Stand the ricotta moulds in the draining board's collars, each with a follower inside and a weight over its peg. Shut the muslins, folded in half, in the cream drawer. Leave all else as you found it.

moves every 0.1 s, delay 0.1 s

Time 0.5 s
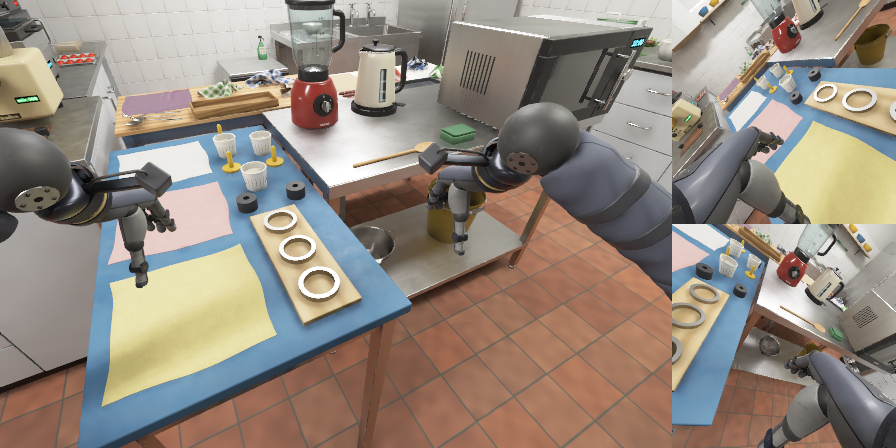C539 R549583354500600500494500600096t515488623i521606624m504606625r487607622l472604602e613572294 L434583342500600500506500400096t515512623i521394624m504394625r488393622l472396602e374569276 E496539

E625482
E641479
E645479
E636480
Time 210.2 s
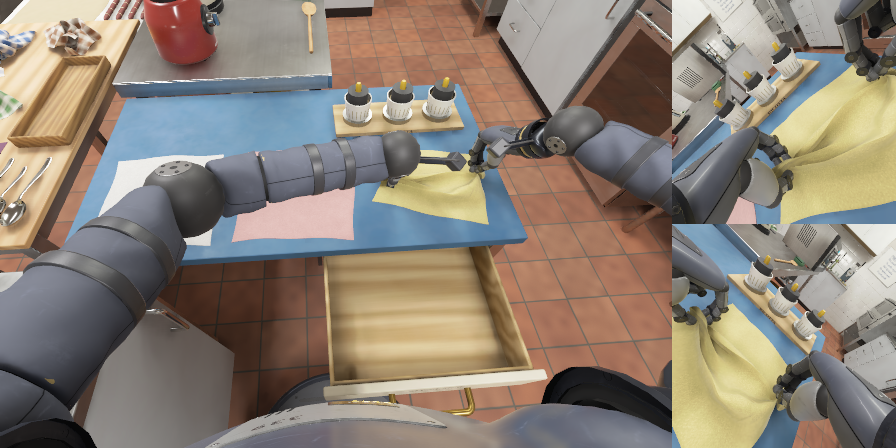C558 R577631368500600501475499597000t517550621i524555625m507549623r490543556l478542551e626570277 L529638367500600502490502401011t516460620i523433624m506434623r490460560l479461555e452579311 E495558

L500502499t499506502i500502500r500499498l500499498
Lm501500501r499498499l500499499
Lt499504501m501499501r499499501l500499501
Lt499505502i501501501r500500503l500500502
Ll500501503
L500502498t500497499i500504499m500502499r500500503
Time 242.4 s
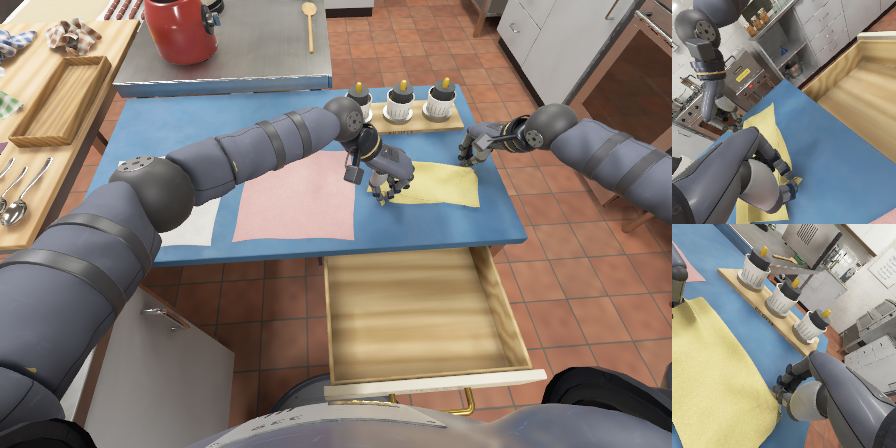C558 R576636378500600502475498597000t517550621i524555625m507549623r490543556l478542551e621575284 L528638356501600500400501502000t515472624i518458622m506456572r490460564l479461558e442578312 E495558

Lt503472490i505521487m500500497r500500497
Lt503472490m500500497r500500497l500500498
Lt503471490m500500497r500500497l500500498
Li505523486m500500497r500500497l500500498
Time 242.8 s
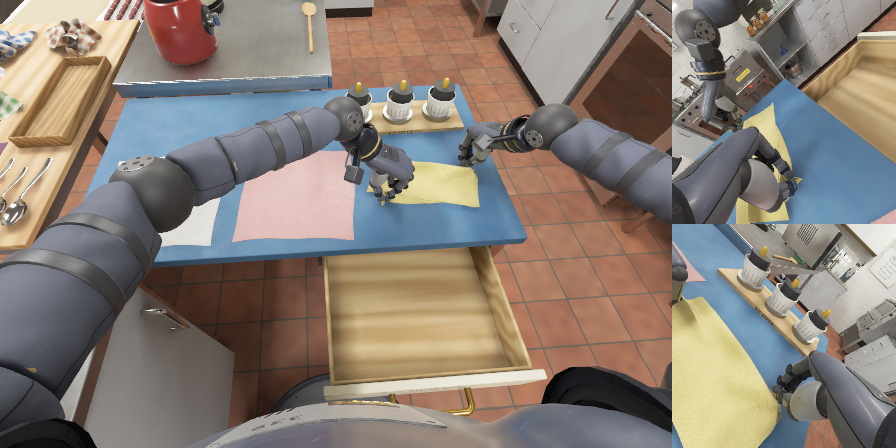C558 R576636378499600502475498597000t517550621i524555625m507549623r490543556l478542551e621575284 L528638356501600500400501502000t515470624i518457623m506456568r490460561l479461555e442578312 E495558

Lm500500497r500499497l500499498
R500498500 L499498500500499500500t503471489m500500497l500499498
R500495499 L498493499500497500500
R500491497 L497488499500494500500m500499498r500499499l500499499
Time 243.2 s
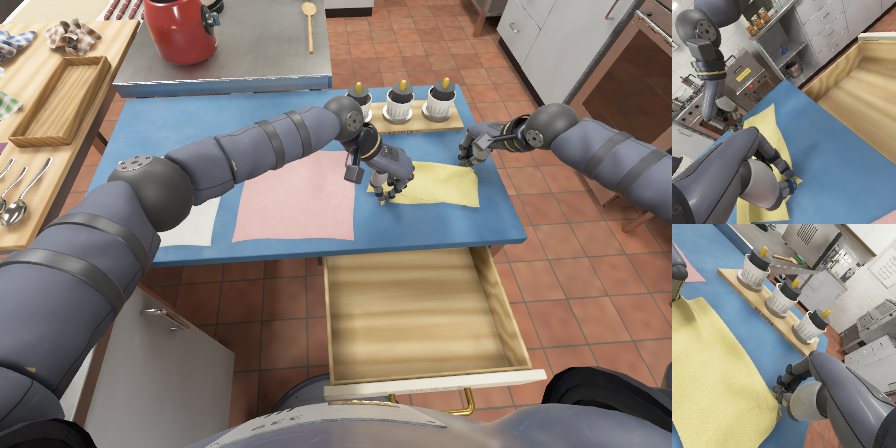C558 R576636378499600502475498597000t517550621i524555625m507549623r490543556l478542551e621575284 L528638356501600500400501500000t515469624i518456623m506456564r490459558l479460552e442578312 E495558

R500489494 L496484499500492500500l500499499
R501488492 L495483499500491500500r499499499
R501489491 L494486499500489500500r499499499
R500491491 L494490498500487500500r500499499
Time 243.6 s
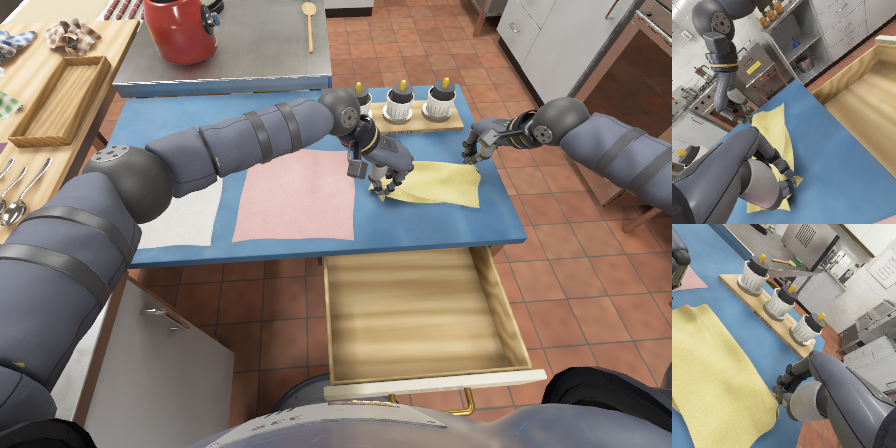C558 R576631375499600502475498597000t517550621i524555625m507549623r490543556l478542551e623573283 L527631356501600500401501488000t515469624i518456623m506455563r490458557l478459551e437575313 E495558

R500493491 L495492497500486500500r500499499e485488502
R499495491 L496493497500487500500
R499496491 L497495497500488500500
R500497492 L497498497500489500500r500499500
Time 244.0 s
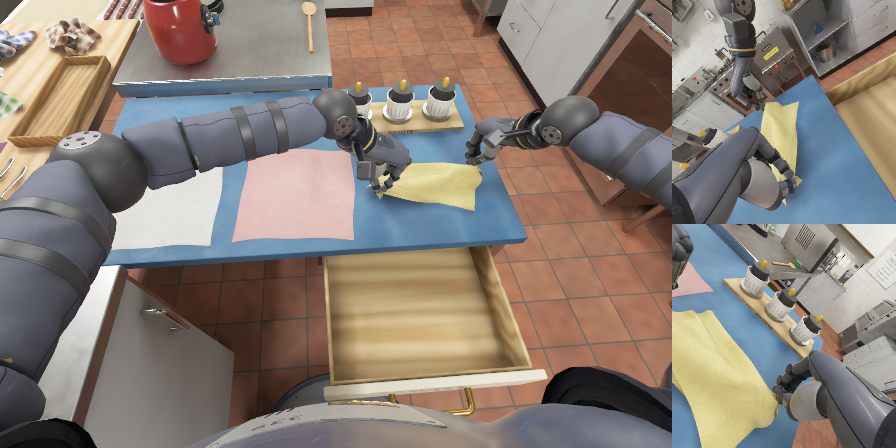C558 R576628371500600502475498597000t517550621i524555625m507549623r490543556l478542551e625571280 L525628355501600500405501469000t515469624i518456623m506455563r490457556l478459551e430570314 E495558

R500497494 L498499497500491500500
R499498496 L498499498500494500500
hold
hold
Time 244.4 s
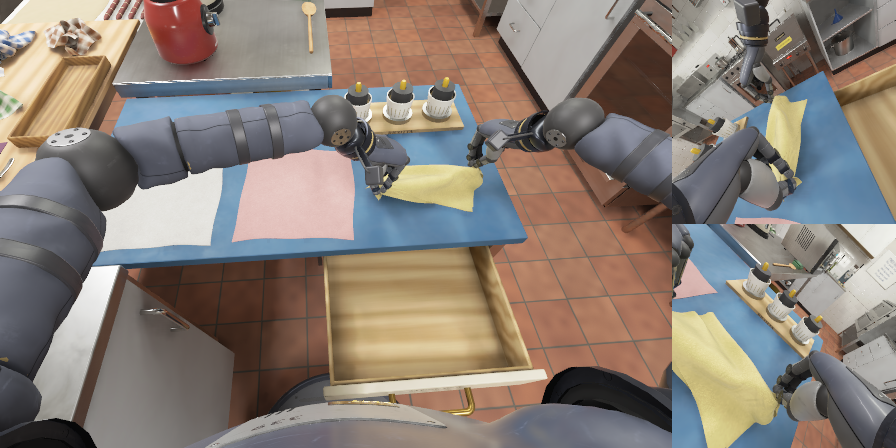C558 R576627369499600502475498597000t517550621i524555625m507549623r490543556l478542551e626570278 L524627354501600501409501459000t515469624i518456623m506455563r490457556l478459551e428569313 E495558

hold
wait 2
R500497500e500495500 L500497500e500496500
R500491500e500489500 L500492500e500491500
R500485499e500484500 L500485500e500485500
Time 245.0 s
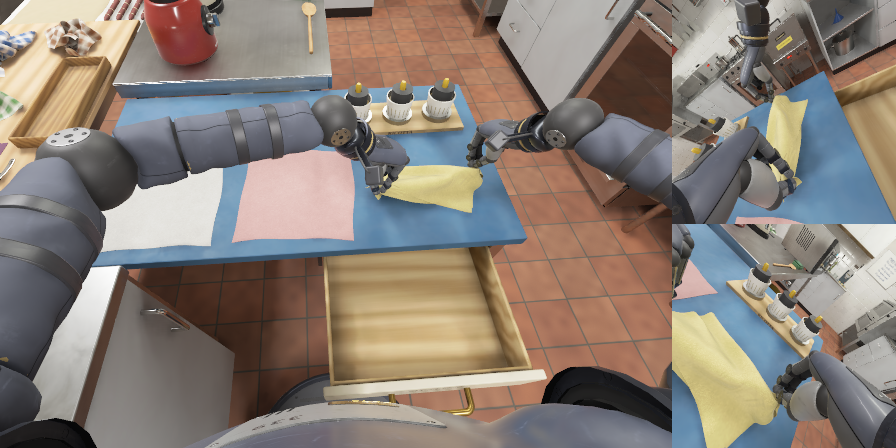C558 R576628369499600502475498597000t517550621i524555625m507549623r490543556l478542551e626570278 L524627354501600501409501459000t515469624i518456623m506455563r490457556l478459551e428570313 E495558

R500480499e500480500 L500480499e499480500
R500476499e500477500 L499475500e499477500
R500471500e501475500 L499472500e499474500
R500473500e500476500 L500473500e499475500
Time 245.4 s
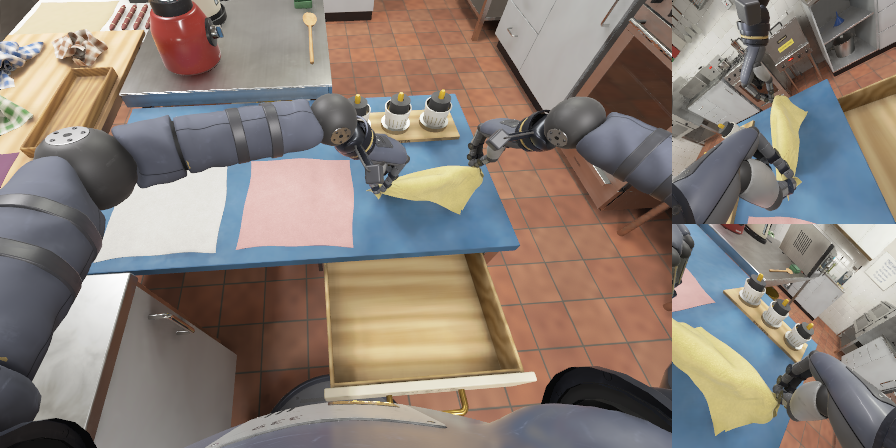C558 R576627369499600502475498597000t517550621i524555625m507549623r490543556l478542551e626570278 L524626354501600501409501459000t515469624i518456623m506455563r490457556l478459551e428570314 E495558

R500476500e500477500 L500476499e500477500
R500478499e500478500 L500477500e500477500
R499479500e500478500 L500479500e500478500
R500478500e500478500 L500478500e500478500
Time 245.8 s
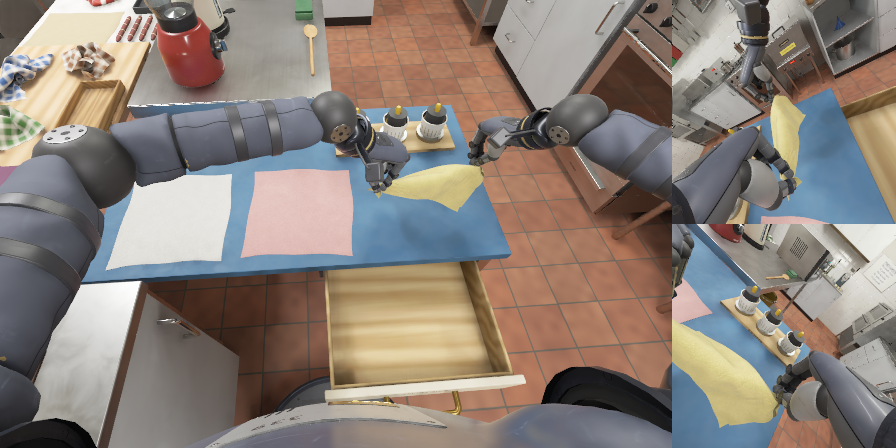C558 R576626369499600502475498597000t517550621i524555625m507549623r490543556l478542551e626570278 L524626354501600501409501459000t515469624i518456623m506455563r490457556l478459551e428569314 E495558

R500477500e500478500 L500478499e499478500
R500479500e500479500 L500479500e499479500
R500481500e500480500 L499481500e500480500
R500481500e500480500 L500481500e500480500
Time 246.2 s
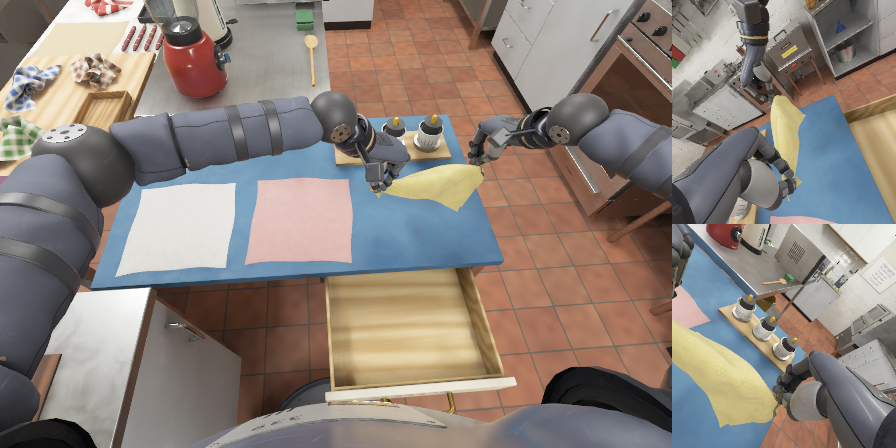C558 R576626369499600502475498597000t517550621i524555625m507549623r490543556l478542551e626570278 L524626354501600501409501459000t515469624i518456623m506455563r490457556l478459551e428569314 E495558

R500479500e500480500 L500479500e500480500
R500479500e500480500 L500479500e500480500
R500480499e500480500 L500480500e499480500
R499482499e500482500 L499482500e499482500
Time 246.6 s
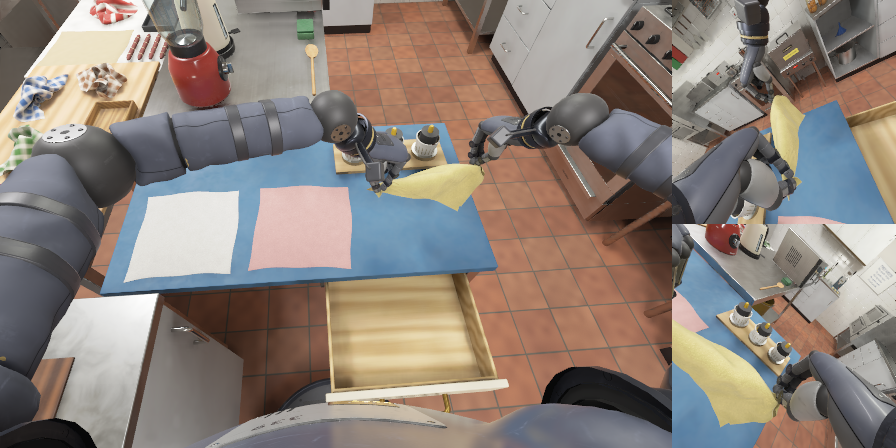C558 R576625369499600502475498597000t517550621i524555625m507549623r490543556l478542551e626570278 L524626354501600501409501459000t515469624i518456623m506455563r490457556l478459551e428569314 E495558

R499483500e499483500 L500483500e500483499
R500487500e499482501 L500487500e500484499
R500493500e499488500 L500493499e500489499
hold
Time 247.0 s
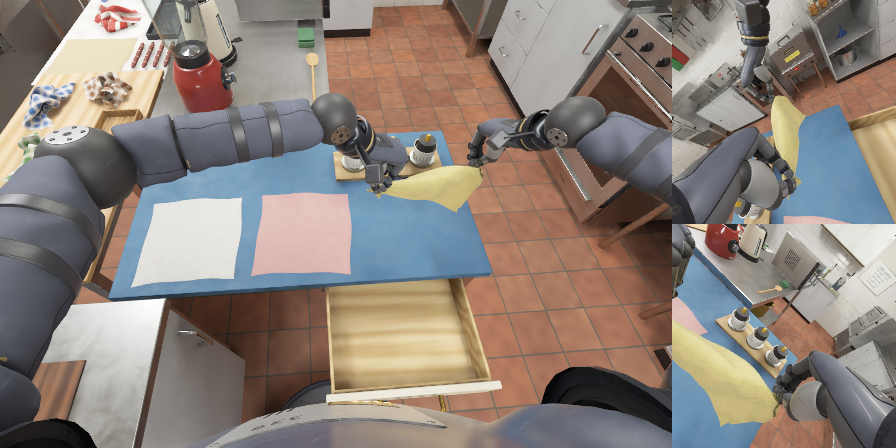C558 R576628369500600502475498597000t517550621i524555625m507549623r490543556l478542551e626569278 L524628354501600501409501459000t515469624i518456623m506455563r490457556l478459551e428569314 E495558

hold
hold
hold
hold
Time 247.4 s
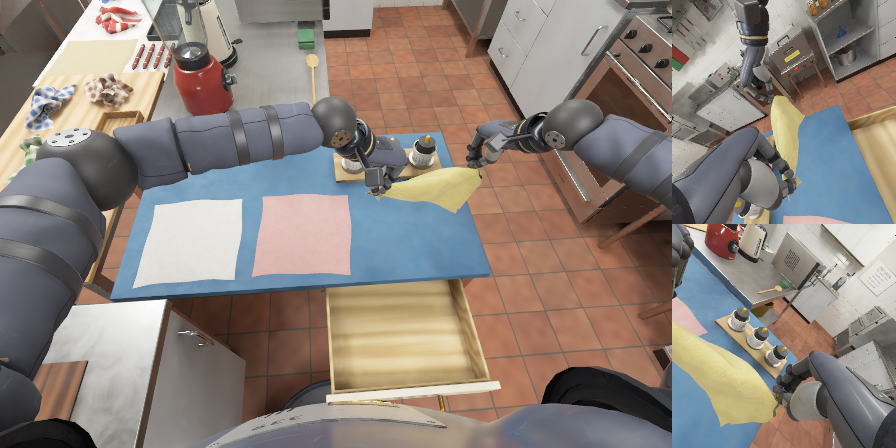C558 R576628369499600502475498597000t517550621i524555625m507549623r490543556l478542551e626570278 L524628353501600501409501459000t515469624i518456623m506455563r490457556l478459551e428569313 E495558

hold
hold
hold
hold
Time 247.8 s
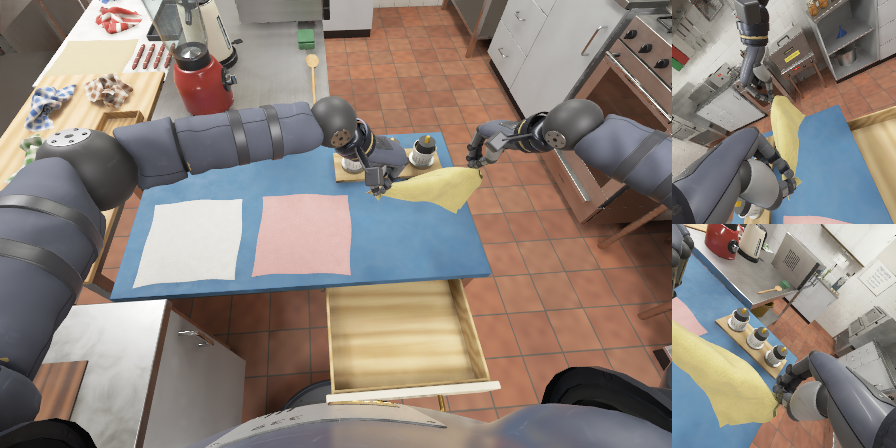C558 R576628369499600502475498597000t517550621i524555625m507549623r490543556l478542551e626570278 L524628354501600501409501459000t515469624i518456623m506455563r490457556l478459551e428569313 E495558

hold
hold
R500503495 L501503506
R500507489 L502506512
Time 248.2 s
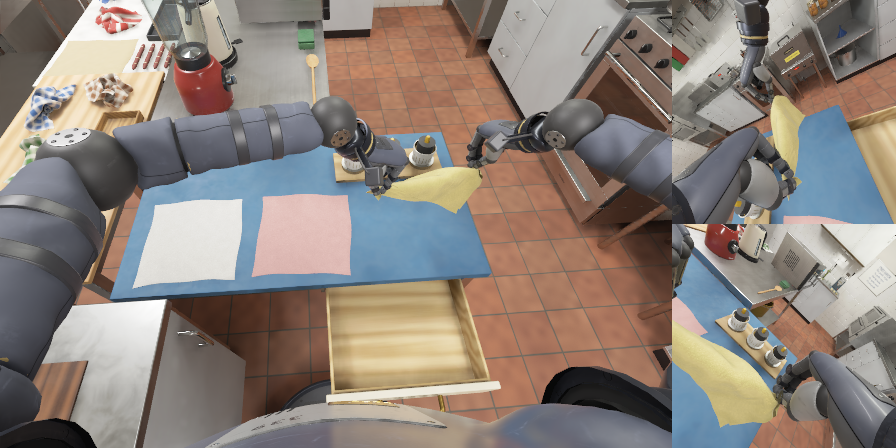C558 R576628368499600502475498597000t517550621i524555625m507549623r490543556l478542551e626569278 L524628355501600501409501459000t515469624i518456623m506455563r490457556l478459551e429569313 E495558

R499511484 L502510517
R499514482 L503513520
R499516481 L503516522
R499519481 L503518521
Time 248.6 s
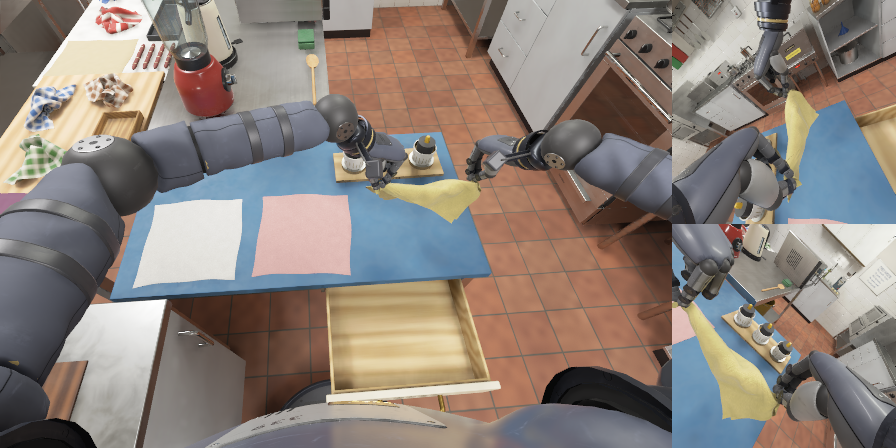C558 R575633362500600502475498597000t517550621i524555625m507549623r490543556l478542551e628569274 L525633362501600500409501459000t515469624i518456623m506455563r490457556l478459551e433572313 E495558

R500520483 L501520520
R500522485 L501522518
R499523487 L501523515
R499524490 L501525512
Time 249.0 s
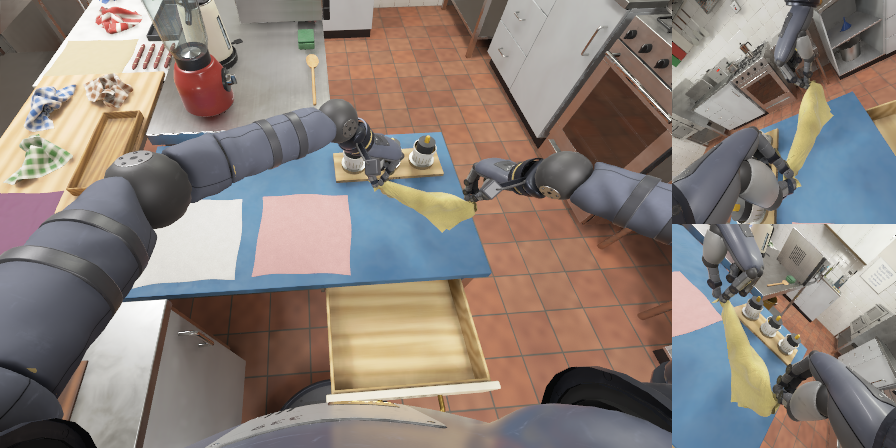C558 R575642355499600502475498597000t517550621i524555625m507549623r490543556l478542551e629570271 L526642370501600500409501459000t515469624i518456623m506455563r490457556l478459551e442577312 E495558

R500525493 L500526508
R500526496 L500527504
R500526500 L498527498500501500500
R500526503 L497527493500502499500
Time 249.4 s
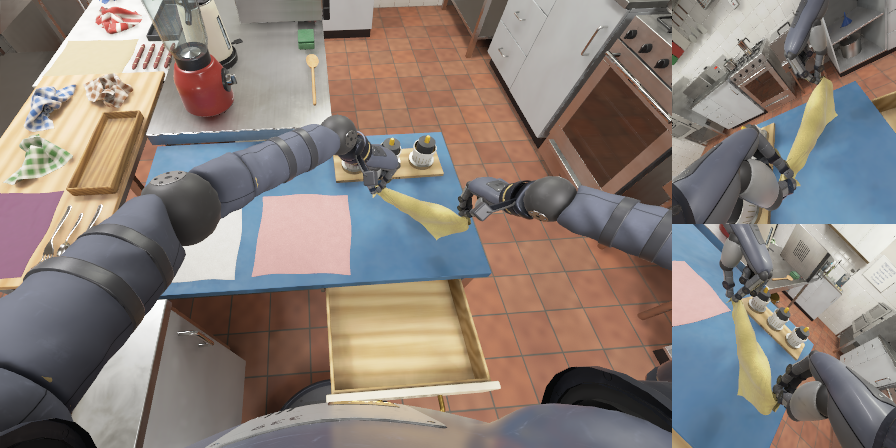C558 R575653353499600502475498597000t517550621i524555625m507549623r490543556l478542551e628574270 L526653372501600500409501459000t515469624i518455623m506455563r490457556l478459551e450583309 E495558

R500525506 L496525490501503499500
R500524509 L496524487501503500500e496511495
R501523512 L496522485500504500500e495509496
R501522515 L496521484500504500500
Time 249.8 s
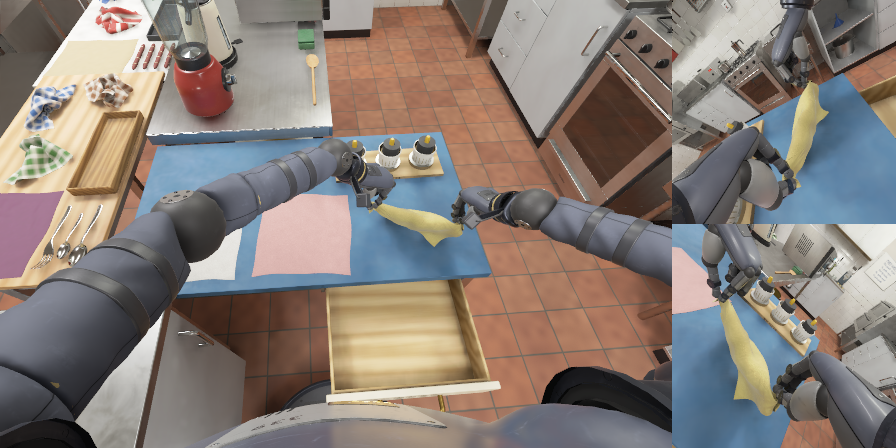C558 R575664356499600501475498597000t517550621i524555625m507549623r490543556l478542551e625580272 L524664368502600501407502463000t515469624i518455623m506455563r490457556l478459551e450589306 E495558

R500519518 L497520483500505500500
R499517519e487510516 L498519481500506500500
R499517519 L500518480500506500500
R498516519 L500517481500506500500
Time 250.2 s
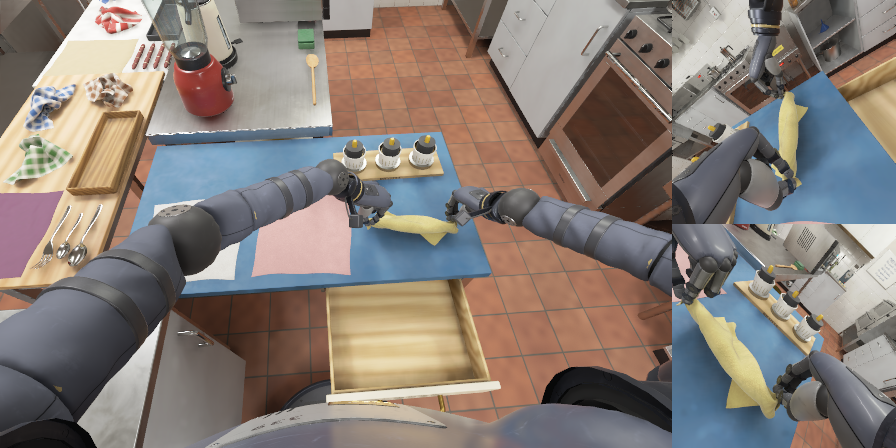C558 R575673364499600501475498597000t517550621i524555625m507549623r490543556l478542551e618586280 L523673359502600501404502472000t515469624i518455623m506455563r490457556l478459551e447594303 E495558

R496515518 L502515482499506500500
R496513516 L503513484499506500500
R496510515 L504511485500505500500
R496508512 L502509488500504500500
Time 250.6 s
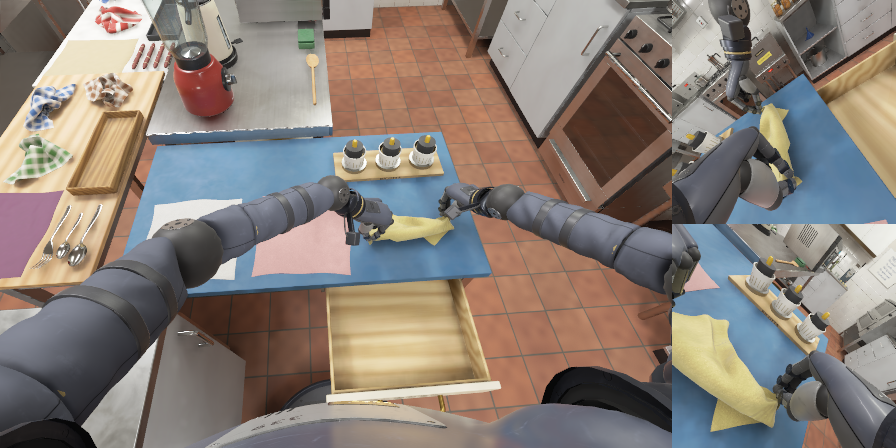C558 R574678371499600502475498597000t517550621i524555625m507549623r490543556l478542551e613590284 L524678353502600500402502479000t515469624i518455623m506455563r490457556l478459551e447597301 E495558

R496507510 L502507490500504500500
R497505508 L502505492500503500500
L501503495
hold
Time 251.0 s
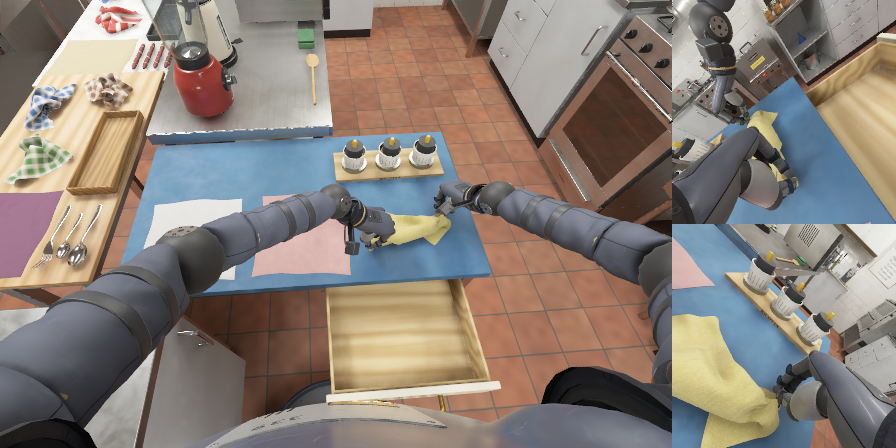C558 R573681375499600502475498597000t517550621i524555625m507549623r490543556l478542551e608592288 L525681349502600500401502484000t515469624i518455623m506455563r490457556l478459551e448599299 E495558

R500500500
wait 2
Rt500506496i498493497m499499498r500499502l501499501
Rt498487502i499506500m500512502r500498506l501499503
Rt498473504i501514501m501516502l501497506
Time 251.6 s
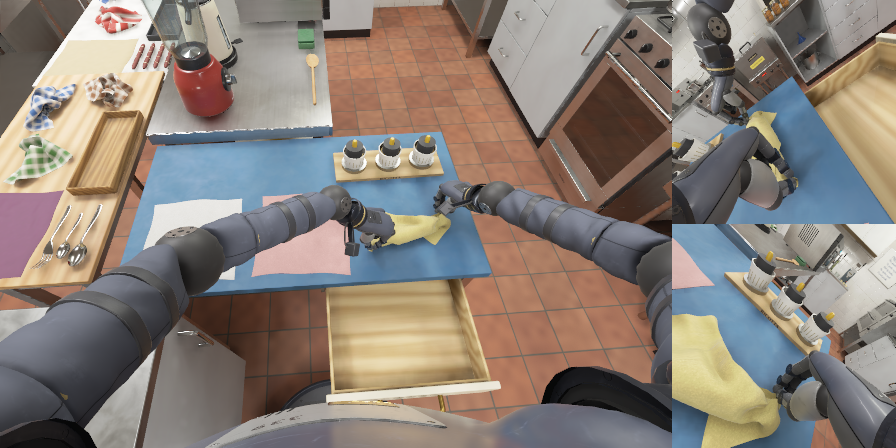C558 R573681375499600502475498597000t517550621i525555625m506549623r490542556l478542551e608592289 L525681349502600500401502483000t515469624i518455623m506455563r490457556l478459551e448600299 E495558

Rt498471504i501516500m500521503l501498506
Rt499481502i500511500r500500502l500499504
Rt500493500r500500502
Rt500499500r500500502l500500502
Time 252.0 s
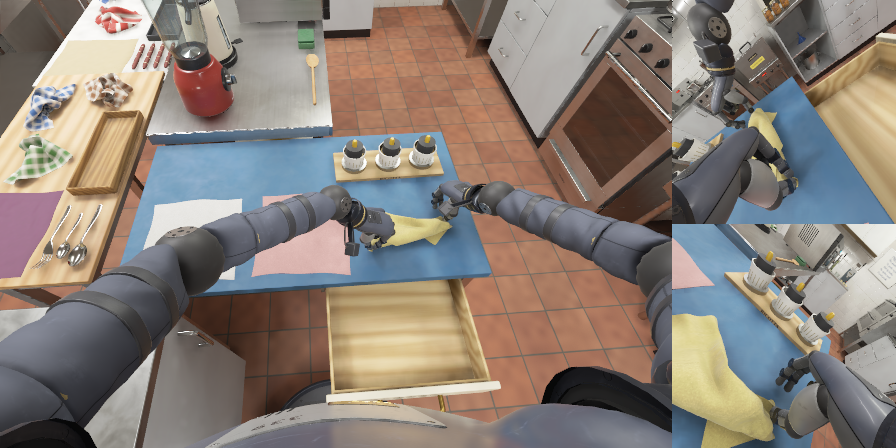C558 R573681375499600502475498597032t515523624i525570625m506569625r490541562l479539558e608592289 L525681349502600500401502483000t515469624i518455623m506455563r490457556l478459551e448600299 E495558

Rr500500502
Rr500500502
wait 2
R501494501
R503487502
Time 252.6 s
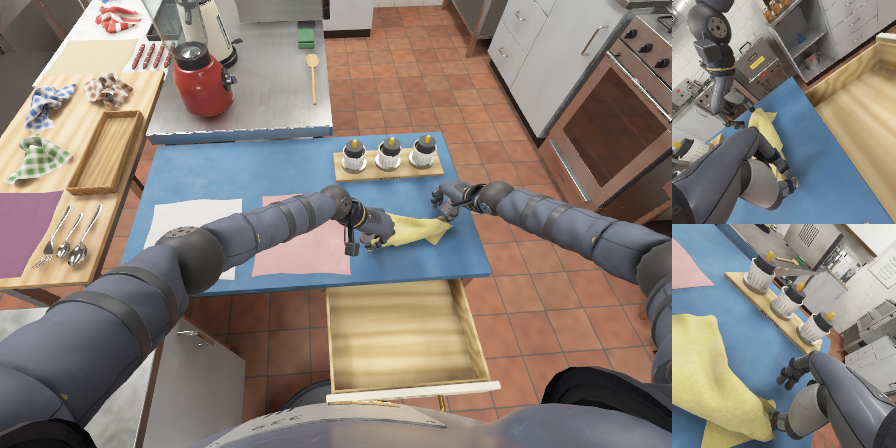C558 R573681375499600502475498597034t515522624i524572625m506571625r490541565l479539560e608592289 L525681349502600500401502483000t515469624i518455623m506455563r490457556l478459551e448600299 E495558

R505479502
R508475501
R514473501500499500500
R518473499500498500500
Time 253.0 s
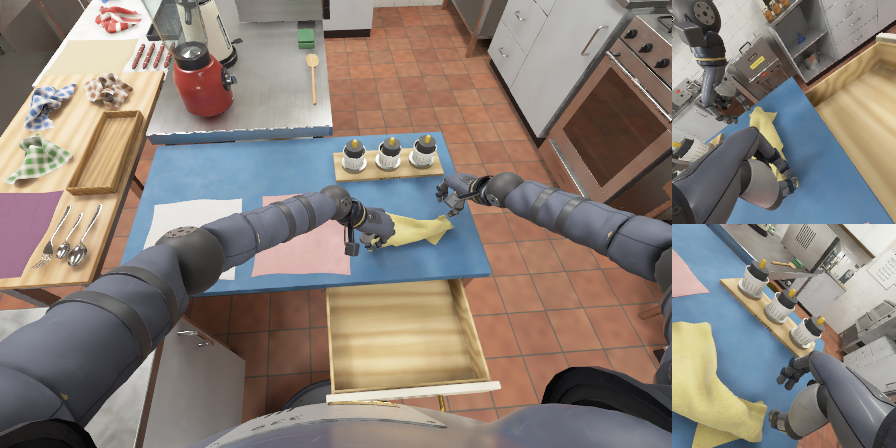C558 R575673376500600502475498597034t515522624i524572625m506571625r490541566l479539560e612588288 L525681349502600500401502483000t515469624i518455623m506455563r490457556l478459551e448600299 E495558

R520476498500497500500
R520481497500497500500
R519485496500497500500
R518488496500497500500
